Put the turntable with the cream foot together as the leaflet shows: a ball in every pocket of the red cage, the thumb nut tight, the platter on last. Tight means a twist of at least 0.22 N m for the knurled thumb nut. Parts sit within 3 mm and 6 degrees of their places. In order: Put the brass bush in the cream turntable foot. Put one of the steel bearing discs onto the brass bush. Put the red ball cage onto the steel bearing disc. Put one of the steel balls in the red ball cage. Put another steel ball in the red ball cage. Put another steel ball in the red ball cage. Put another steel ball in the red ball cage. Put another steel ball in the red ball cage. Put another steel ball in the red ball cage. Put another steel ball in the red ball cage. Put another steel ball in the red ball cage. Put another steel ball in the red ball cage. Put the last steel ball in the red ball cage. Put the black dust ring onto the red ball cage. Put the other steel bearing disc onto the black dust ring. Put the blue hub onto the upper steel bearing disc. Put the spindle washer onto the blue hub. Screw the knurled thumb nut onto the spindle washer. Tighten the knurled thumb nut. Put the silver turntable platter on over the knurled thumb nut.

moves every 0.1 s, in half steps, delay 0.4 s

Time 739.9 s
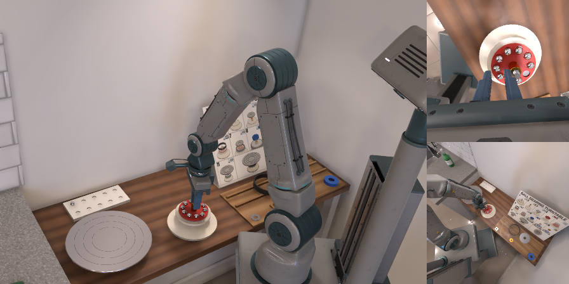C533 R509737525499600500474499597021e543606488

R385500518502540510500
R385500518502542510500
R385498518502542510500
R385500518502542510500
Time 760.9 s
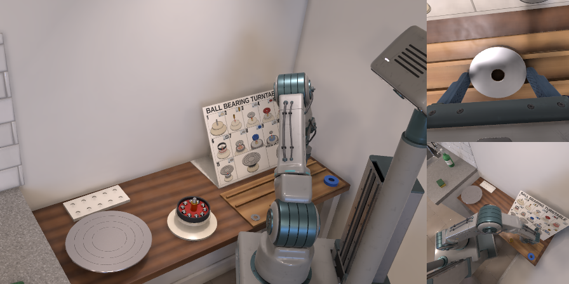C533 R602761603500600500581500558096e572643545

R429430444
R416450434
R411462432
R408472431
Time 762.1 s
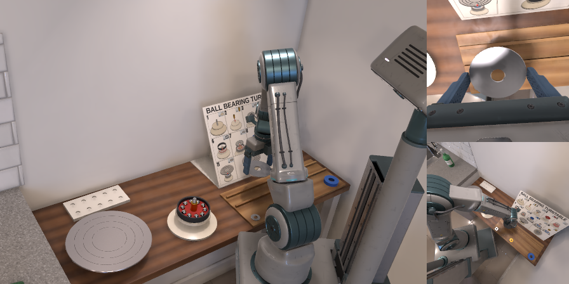C533 R561735572501600500581499558096e553613512

R405500429
R405498429
R407498428
R409500429
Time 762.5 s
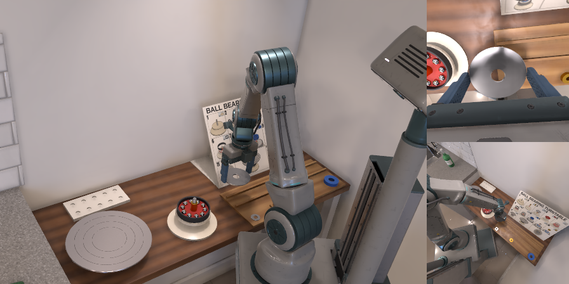C533 R542734557501600500581499558096e548609501

R414502435
R435508452
R461514471
R484512488
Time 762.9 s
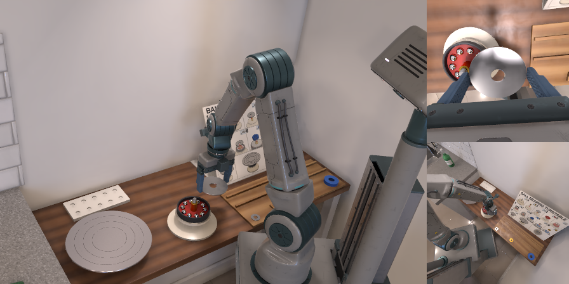C533 R523734543500600500581500558096e543607491

hold
hold
hold
R502512499
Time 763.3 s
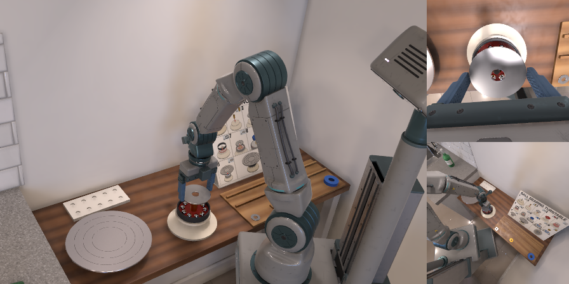C533 R511736534500600500581500558096e539607487

R502524499
R502530499
R503526501
R500516500
R497508499
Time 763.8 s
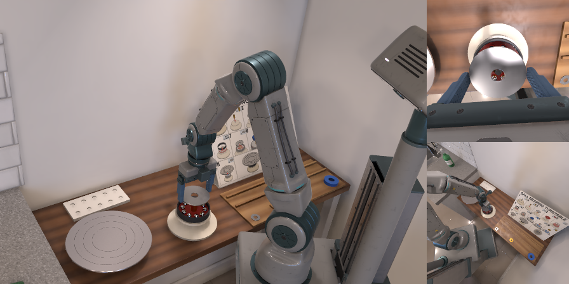C533 R511737534500600500581500558096e538608488

R499502498
R504500498
R503500501
R502502504
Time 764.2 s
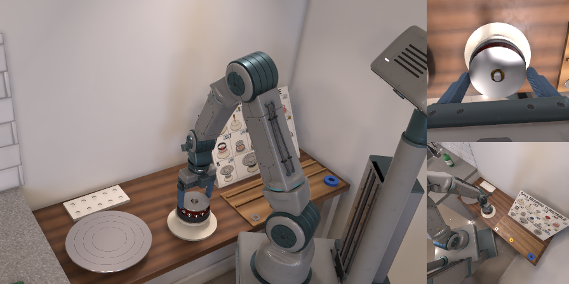C533 R511743534500600500581500558096e534610491

R499510503
R500518500
R499522498
R499518498
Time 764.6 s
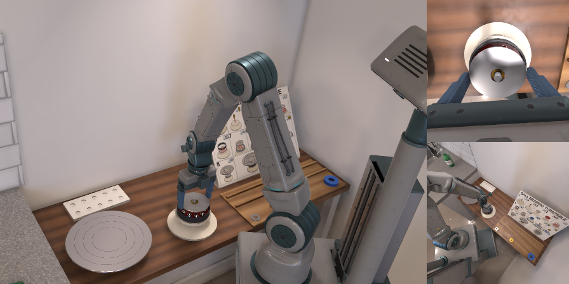C533 R511743533500600500581500558096e534610491

R500510500
hold
hold
hold
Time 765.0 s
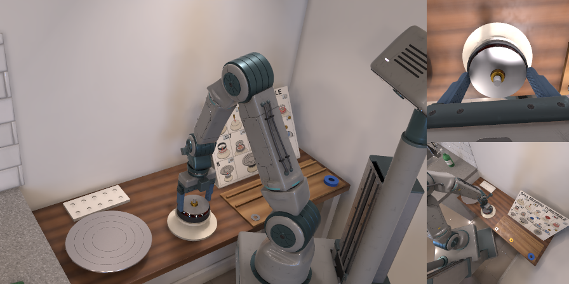C533 R511747533500600500581500558096e531613494

hold
R500500500500500500510
R500500500500500500508
hold
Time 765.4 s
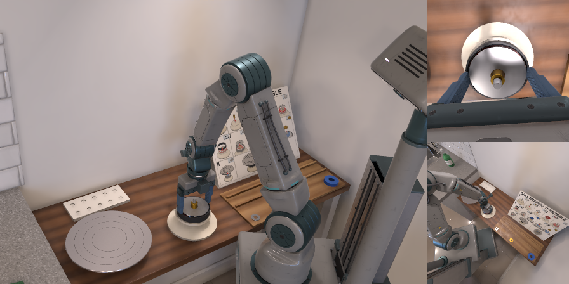C533 R511748534500600500581500558096e531613494

hold
R500486500
R500464500
R513446505
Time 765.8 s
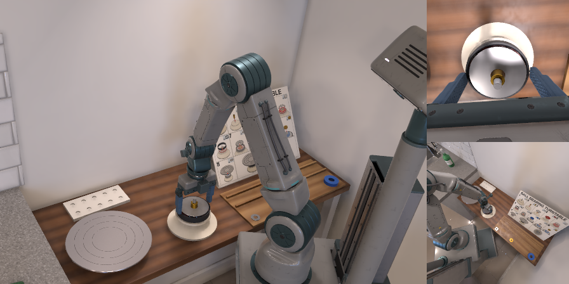C533 R511748534500600500581500558104e531613494

R536444517
R565454532
R588472546
R600488552
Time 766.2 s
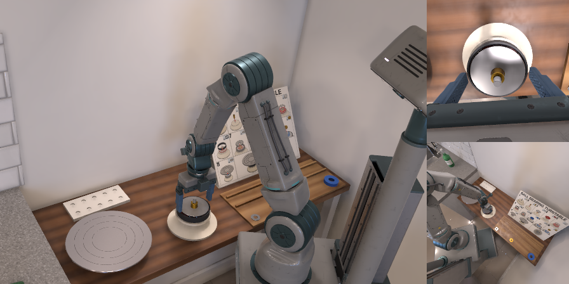C533 R511743534500600500581500559104e535610490

R604496557
R606498556
R606500556
R605500554
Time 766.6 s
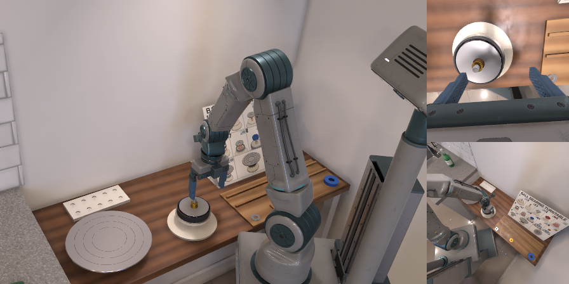C533 R523736540500600500581500559104e543607490

R605500554
R605500554
R605500554501500497500
R603500555
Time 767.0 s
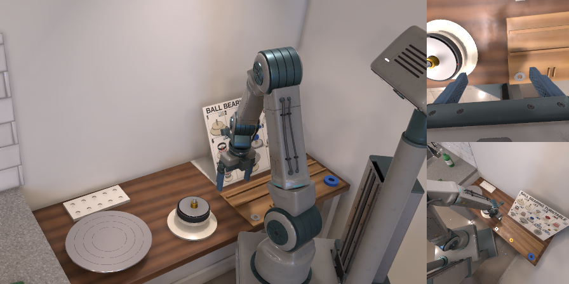C533 R544735551499600500581501559104e550607497

R604500557
R606500556
R605500554
R604500552e534528551
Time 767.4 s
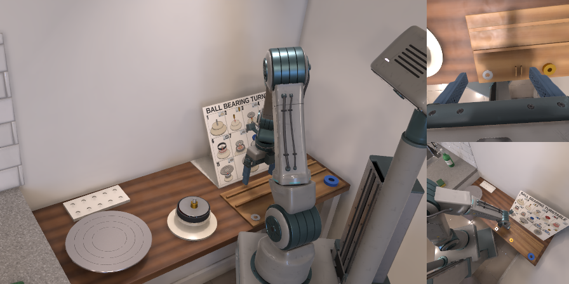C533 R565735562500600500581500558104e556609506

R603500555
R604500557
R605504554
R605508554
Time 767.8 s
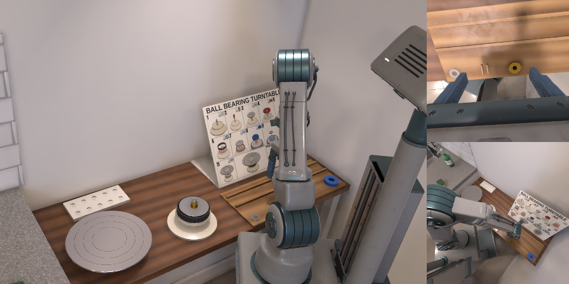C533 R587735574500600500581500559104e564614516

R602512553
R601520554
R600528552
R592544549
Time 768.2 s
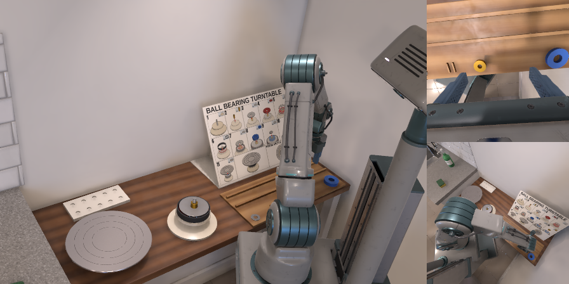C533 R611736586500600500581500559104e575624529

R580564543
R557572529
R529566516501500497500
R509544505
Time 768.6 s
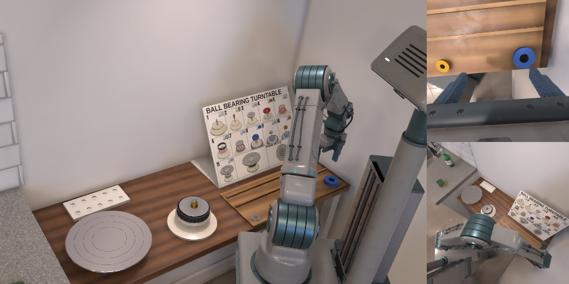C533 R629740596499600500581501559104e584633537

R499520503
hold
hold
hold
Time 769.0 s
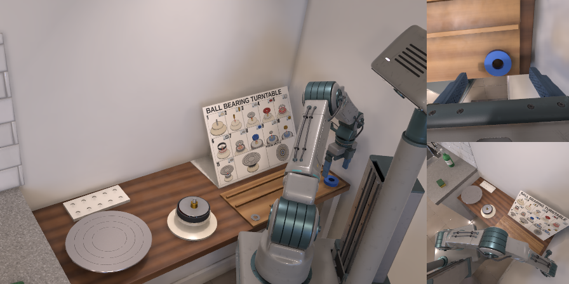C533 R642754603500600500581500558104e594648546

R496506502500500500469
R495510502
R495514502
R496516502
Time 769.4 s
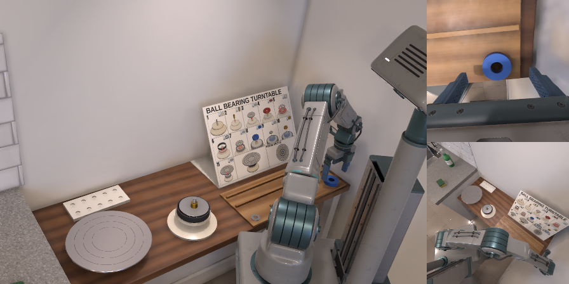C533 R642755603500600500581500558104e594648546

R498518501
R500518500
R500520500
R500522500
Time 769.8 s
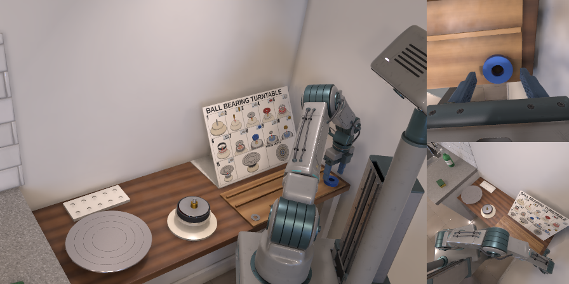C533 R641758603500600500581500558073e594649546

R500516500
hold
hold
hold
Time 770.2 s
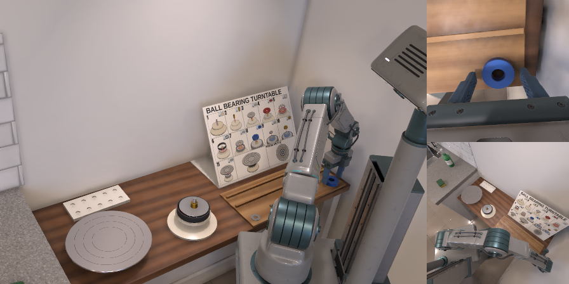C533 R641762603500600500581500558073e595652547

R500500500500500500477
hold
hold
hold
R499488498
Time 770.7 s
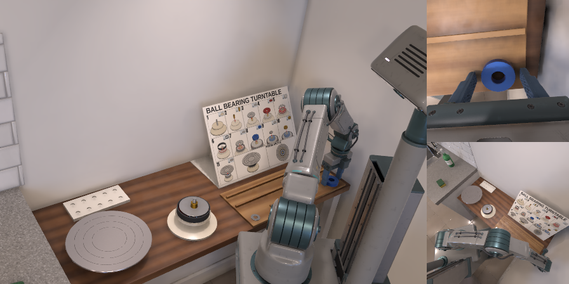C533 R641763603500600500581500558073e595653548

R499470498
R491446495
R479422487
R457412477
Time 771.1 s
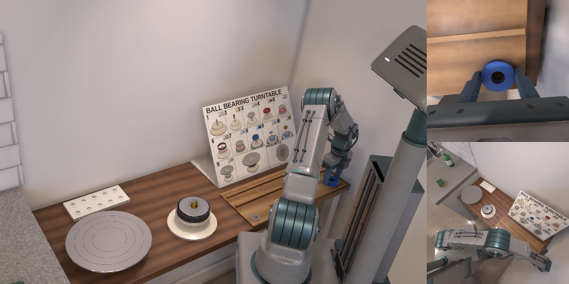C533 R641763603500600500581500558055e595653548

R434418466
R417436456
R407450449e435432452
R402464447e436440450
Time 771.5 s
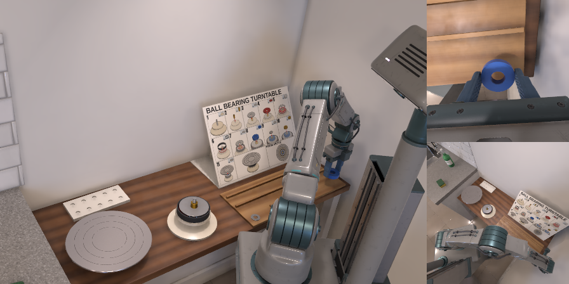C533 R638751602501600501581499558055e592646545

R399472446e440446448
R399480446499500503500e446450447
R398484447
R398488447
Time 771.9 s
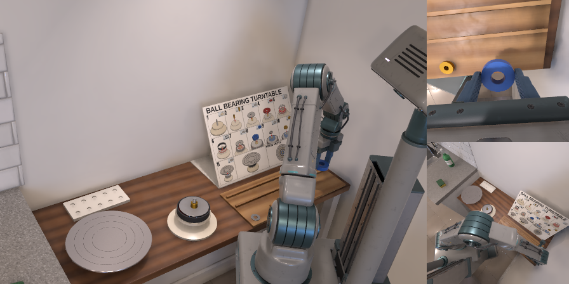C533 R621738593501600501581499559055e581630535

R397492445
R397494445
R397498445
R397498445
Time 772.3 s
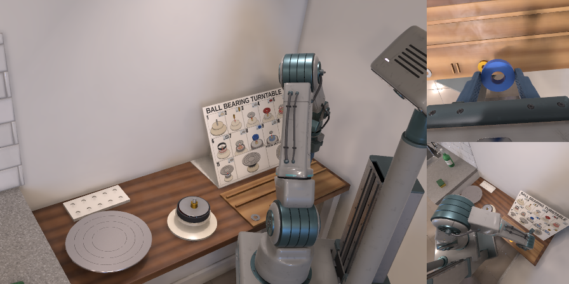C533 R600734582500600501581500558055e569619524

R397500445
R397500445
R397500445
R395500446
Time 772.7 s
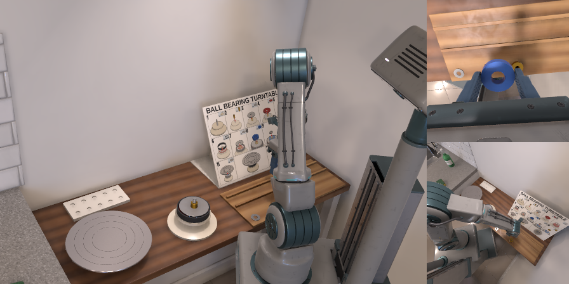C533 R579733570500600500581500558055e560612512

R395500446
R398500447
R397500445
R397500445499500503500
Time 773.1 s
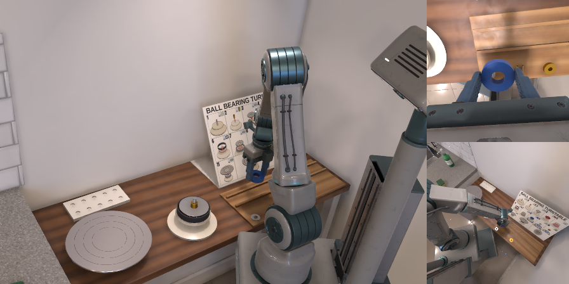C533 R555733558501600500581499558055e553607500

R397500445
R398500447
R400500448
R417506456
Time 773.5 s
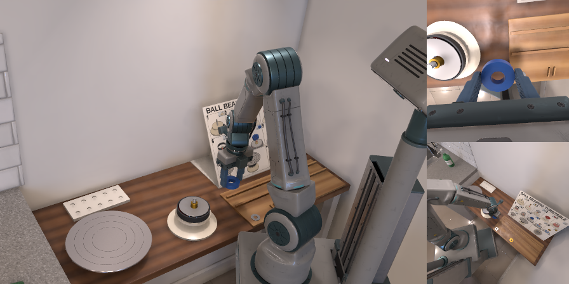C533 R534733546501600500581499559055e547606492

R445514470
R469514485
R489508494
hold
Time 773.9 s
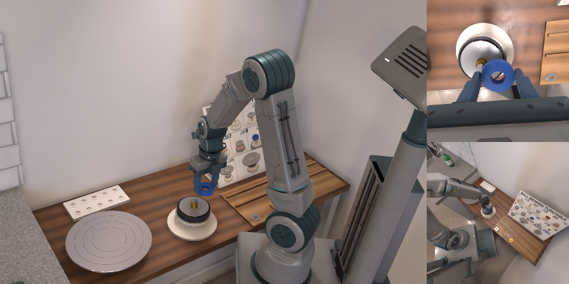C533 R515733536501600500581499559055e541606487

hold
hold
R501512502
R503526501
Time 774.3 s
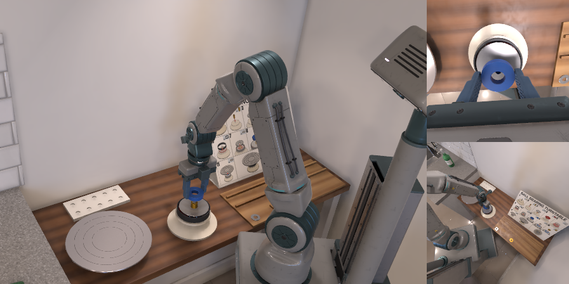C533 R511736534500600500581500559055e539607487

R503532501
R500526500
R497518499
R497510499
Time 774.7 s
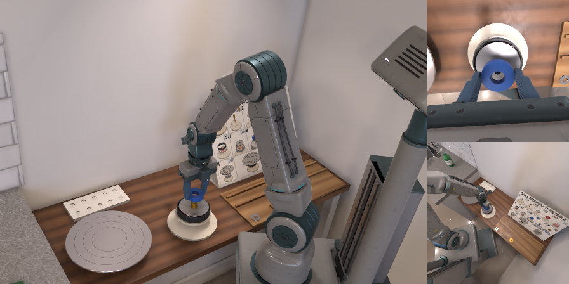C533 R511737534500600500581500559055e538608487

R501504497
R504500498
R503500503
R502502505
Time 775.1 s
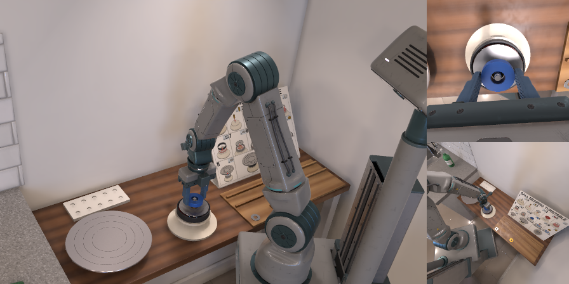C533 R511742534500600500581500558055e535610490

R499510503
R498518501
R500520500
R500514500
